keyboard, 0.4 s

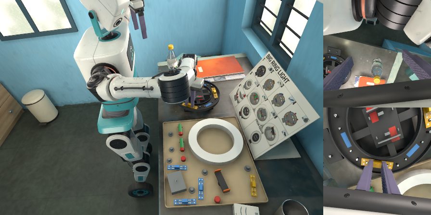R 65 718 716, 0 100 0, 88 0 -48, 21. L -170 447 1037, 0 100 0, -41 0 91, 128. Base. Camera 789, -8 71 70, 99 11 0

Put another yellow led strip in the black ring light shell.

R> z15
